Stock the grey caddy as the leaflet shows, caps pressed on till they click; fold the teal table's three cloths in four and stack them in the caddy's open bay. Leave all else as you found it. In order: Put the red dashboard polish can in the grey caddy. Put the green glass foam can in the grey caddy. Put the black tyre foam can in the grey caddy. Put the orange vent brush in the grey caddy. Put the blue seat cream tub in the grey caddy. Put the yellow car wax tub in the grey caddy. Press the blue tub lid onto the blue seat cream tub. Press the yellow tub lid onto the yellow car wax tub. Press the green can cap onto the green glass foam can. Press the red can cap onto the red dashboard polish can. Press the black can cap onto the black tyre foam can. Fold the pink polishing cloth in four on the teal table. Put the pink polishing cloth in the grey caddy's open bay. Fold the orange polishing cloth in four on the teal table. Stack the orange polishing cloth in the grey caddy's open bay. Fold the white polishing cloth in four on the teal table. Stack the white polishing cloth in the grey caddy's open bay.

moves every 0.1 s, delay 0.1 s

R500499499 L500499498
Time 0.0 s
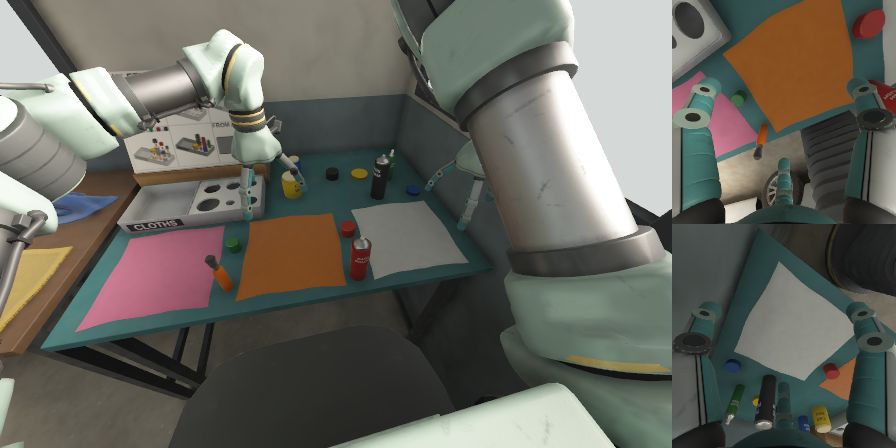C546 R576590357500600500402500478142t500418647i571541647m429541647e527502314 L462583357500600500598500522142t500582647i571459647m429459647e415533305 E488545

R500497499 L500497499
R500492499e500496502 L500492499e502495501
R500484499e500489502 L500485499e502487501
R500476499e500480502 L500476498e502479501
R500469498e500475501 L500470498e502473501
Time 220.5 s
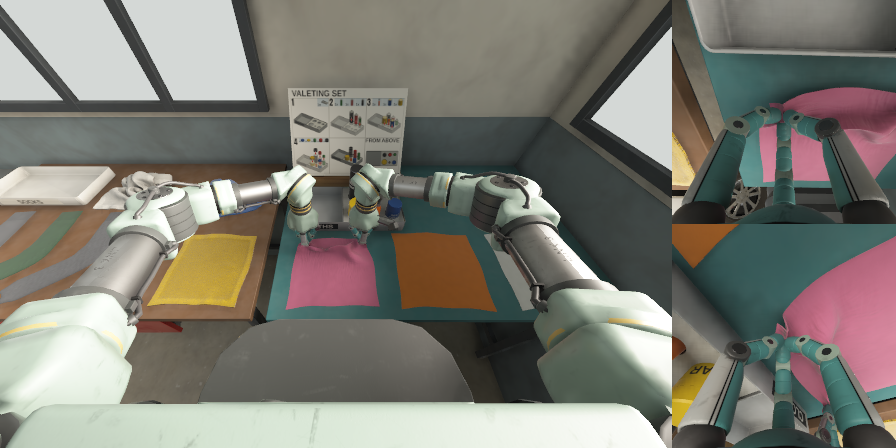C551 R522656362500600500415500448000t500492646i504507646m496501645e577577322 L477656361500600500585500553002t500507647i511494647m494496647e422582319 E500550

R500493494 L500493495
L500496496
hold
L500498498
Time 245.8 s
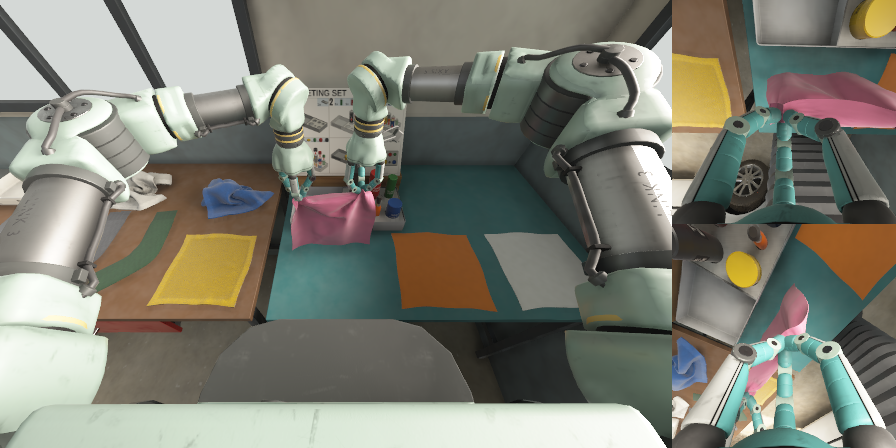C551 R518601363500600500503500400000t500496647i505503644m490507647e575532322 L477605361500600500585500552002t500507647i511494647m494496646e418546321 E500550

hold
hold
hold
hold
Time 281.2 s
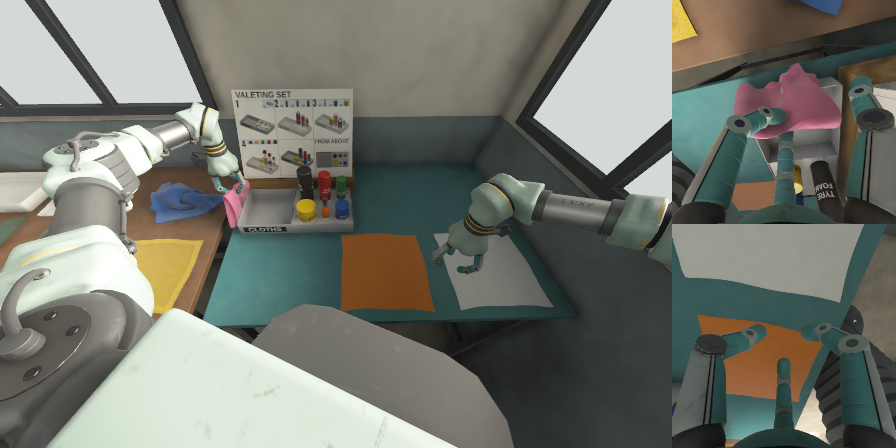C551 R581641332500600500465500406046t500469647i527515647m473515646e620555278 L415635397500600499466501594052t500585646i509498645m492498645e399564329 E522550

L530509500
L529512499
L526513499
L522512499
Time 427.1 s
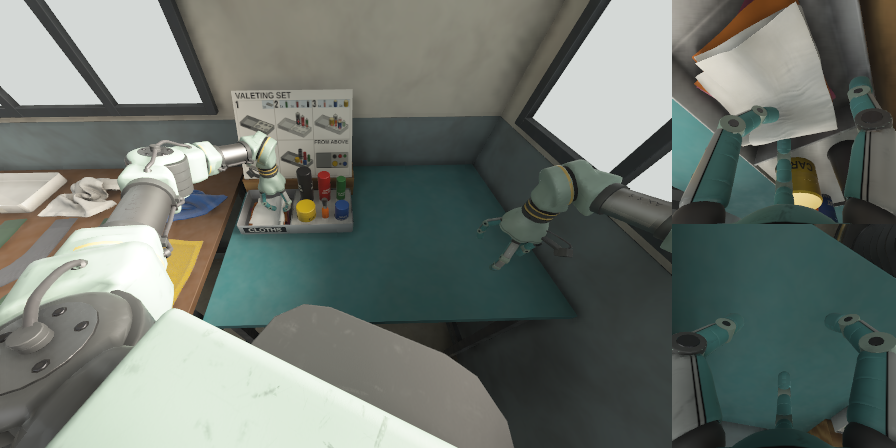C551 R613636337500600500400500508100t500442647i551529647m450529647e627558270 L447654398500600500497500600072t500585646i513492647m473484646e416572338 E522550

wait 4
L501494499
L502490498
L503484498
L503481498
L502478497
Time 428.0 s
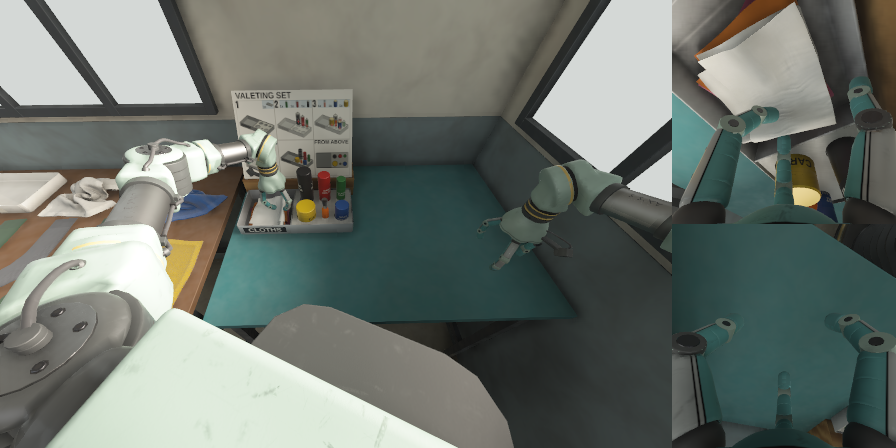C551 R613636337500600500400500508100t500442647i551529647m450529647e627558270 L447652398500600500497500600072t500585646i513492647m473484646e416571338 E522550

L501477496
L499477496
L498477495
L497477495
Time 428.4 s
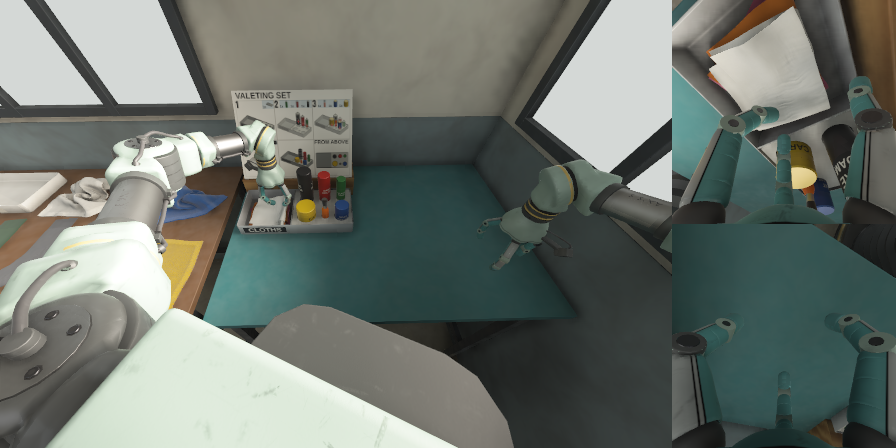C551 R613636337500600500400500508100t500442647i551529647m450529647e627558270 L448646398500600500497500600072t500585646i513492647m473484646e414568338 E522550

L496478494
L497480495
L497482495
L498486496
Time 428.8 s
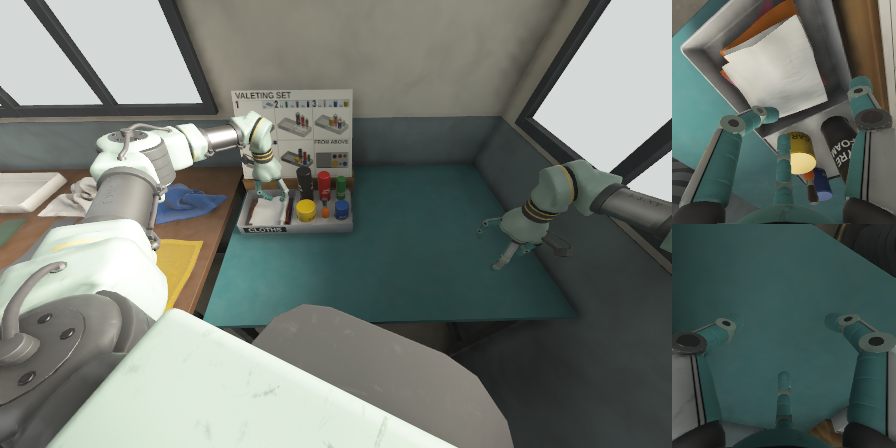C551 R613636337500600500400500508100t500442647i551529647m450529647e627558270 L446639397500600500497500600072t500585646i513492647m473484646e411564337 E522550

L498489497
L499493497
hold
hold
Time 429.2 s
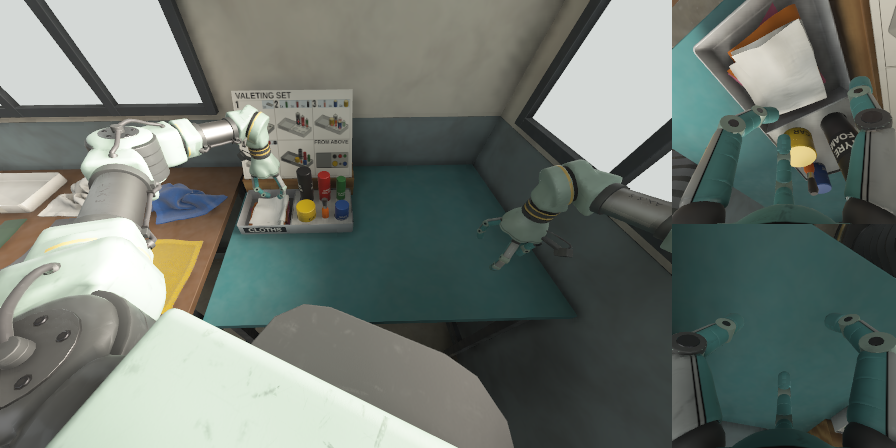C551 R613636337500600500400500508100t500442647i551529647m450529647e627558270 L446635396500600500497500600072t500585646i513492647m473484646e410562336 E522550

hold
Rt500495500i504502500m496502500 L499494495t500490502i517491502m480488501
Rt500487500i511506500m489506500 L498490491t500481500i541477500m471483500
Rt500478500i518510500m482510500 L496484485t500493500i544475501m467481500
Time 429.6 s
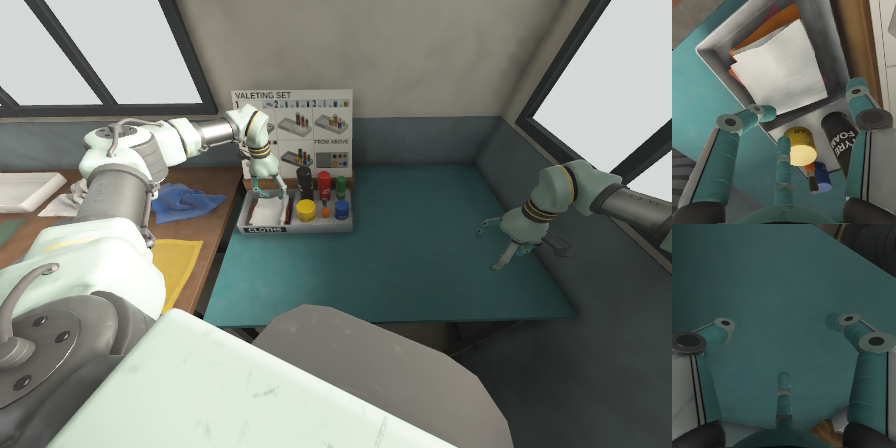C551 R613636337500600500400500508105t500439647i553530647m448530647e627558270 L445635395500600500497500600081t500578648i521488648m463479648e409562336 E522550

Rt500484500i515509500m484509500 L494480480t500508498i542475497m472484498
Rt500492500i510506499m490506499 L494479476t500510500m482490499
Rt500495499 L494480473t500506500
L495483471t500503500
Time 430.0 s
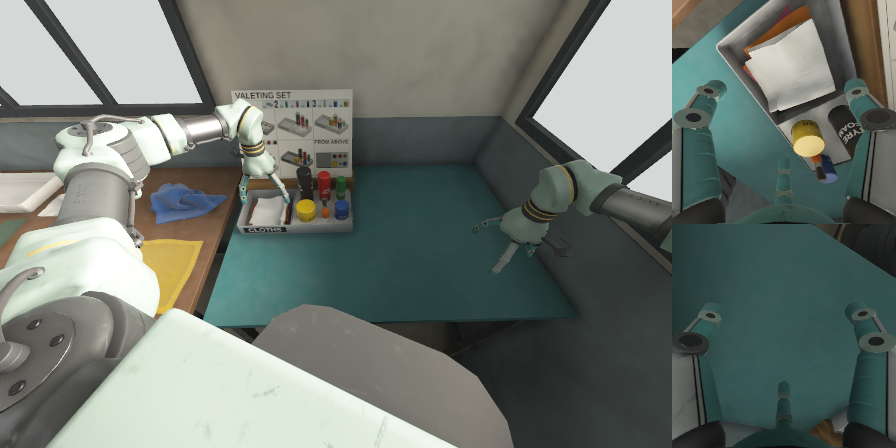C551 R613636337500600500400500508142t500420647i570541647m430541647e627558270 L444629390500600500497500600142t500581647i568460647m430459647e404559333 E522550

Rt500499500 L496487469500499500500
Re498502503 L496490469t500500499i501500500e483493487
L497492467t500499500
L497493467499499500500
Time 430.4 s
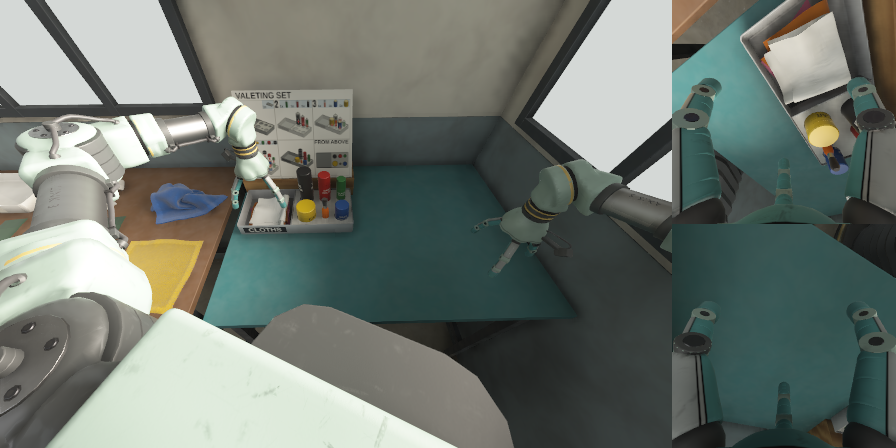C551 R613636337500600500400500508142t500418647i571541646m429541646e627558270 L442625380500600500496500600142t500582646i571459646m429459647e397556328 E522550

L497493467
L497493467499499500500
L497494467500499500500
L497493467
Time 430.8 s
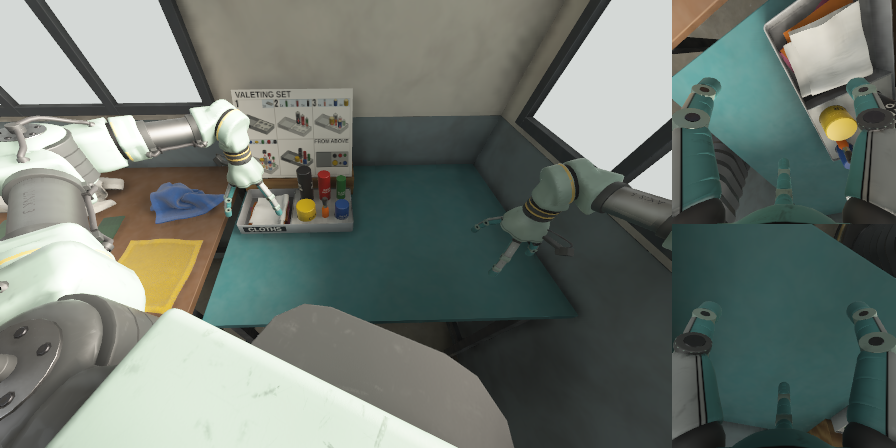C551 R613635337500600500400500508142t500418647i571541646m429541646e627558270 L441623371500600500495500600142t500582647i571459646m429459647e391555323 E522550

L497493467500499500500
L497493467
L497494467500499500500
L497494467500499500500
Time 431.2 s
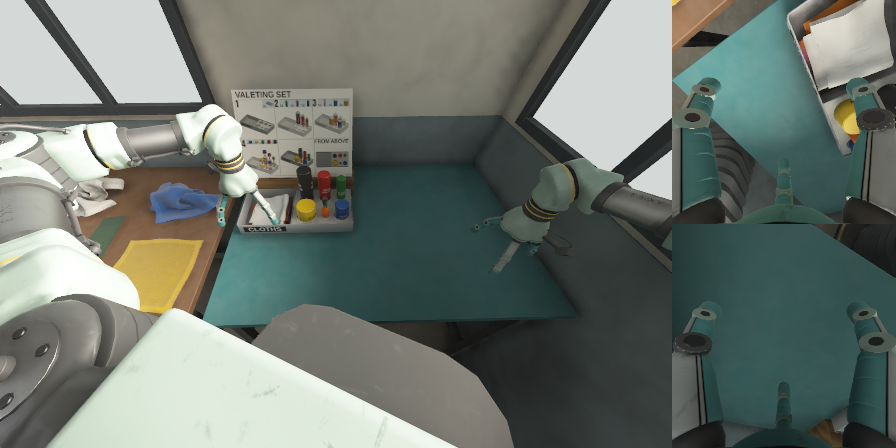C551 R613635337500600500400500508142t500418647i571541646m429541646e627558270 L440621360500600500494500600142t500582647i571459646m429459647e385555317 E522550

L496494467
L497493467499499500500
L497493468
L497494470499499500500
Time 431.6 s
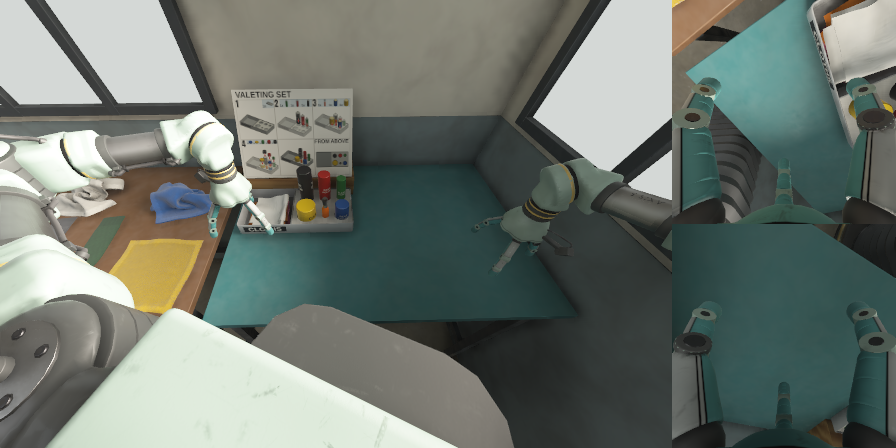C551 R613635337500600500400500508142t500418647i571541646m429541646e627558270 L439619350500600500493500600142t500582647i571459646m429459647e381555312 E522550

L498495474500499500500
L498496479
L499496485500499500500
L499497491
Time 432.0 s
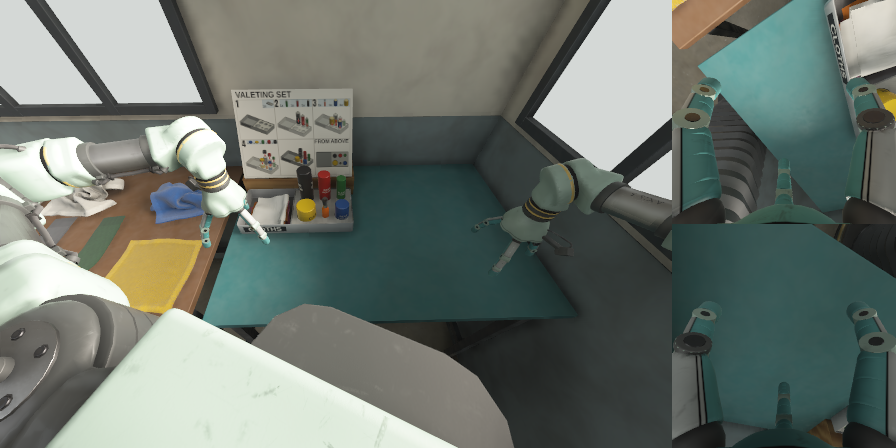C551 R613635337500600500400500508142t500418647i571541646m429541646e627558270 L438618342500600500492500600142t500582647i571459646m429459647e377555308 E522550

L500498495
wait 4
R501499498
R502499498
hold
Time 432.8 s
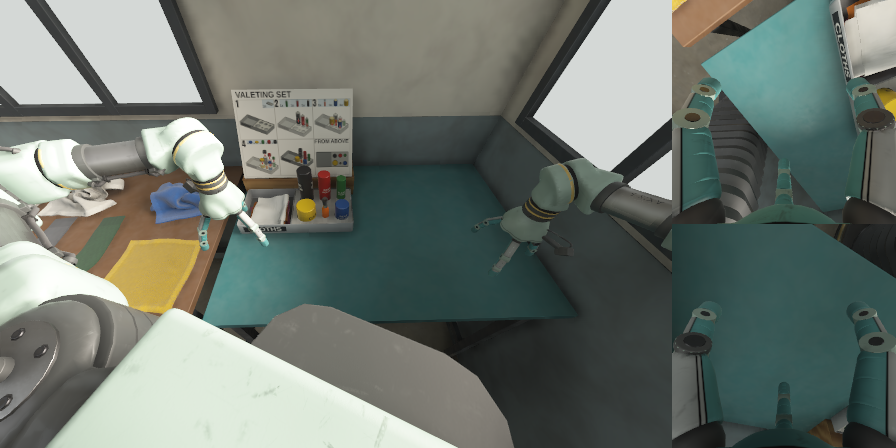C551 R613635337500600500400500508142t500418647i571541646m429541646e627558270 L438618340500600500491500600142t500582647i571459646m429459647e377556306 E522550

hold
hold
hold
hold
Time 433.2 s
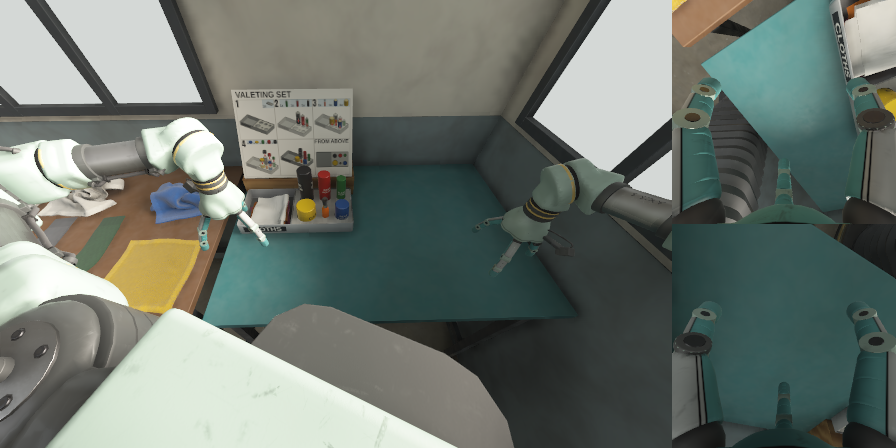C551 R614635337500600500400500508142t500418647i571541646m429541646e627558270 L438618340500600500491500600142t500582647i571459646m429459647e377556306 E522550

hold
hold
hold
hold
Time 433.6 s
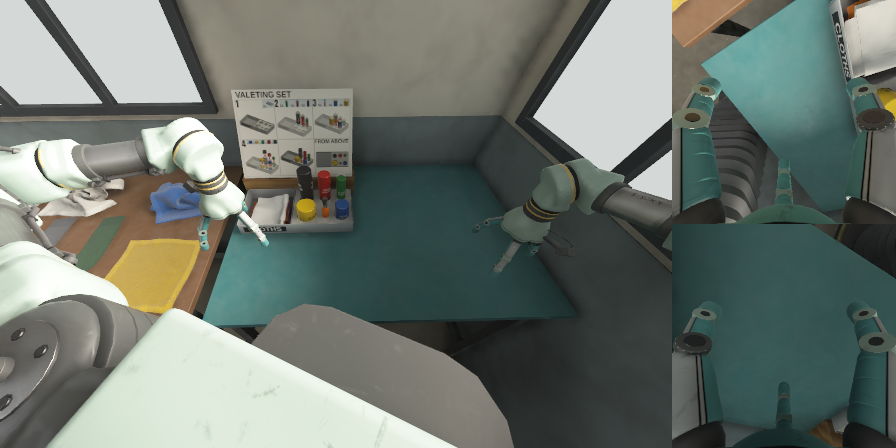C551 R614635337500600500400500508142t500418647i571541646m429541646e627558270 L438618340500600500491500600142t500582647i571459646m429459647e377556306 E522550

hold
hold
hold
hold
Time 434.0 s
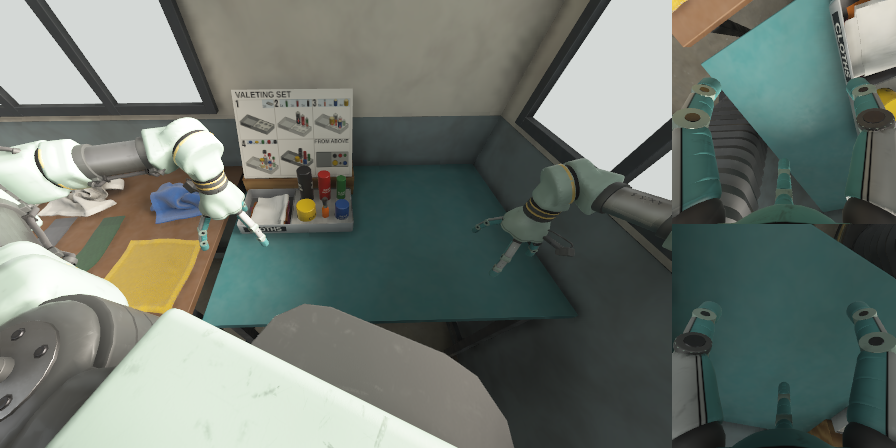C551 R614635337500600500400500508142t500418647i571541646m429541646e627558270 L438618340500600500491500600142t500582647i571459646m429459647e377556306 E522550

done
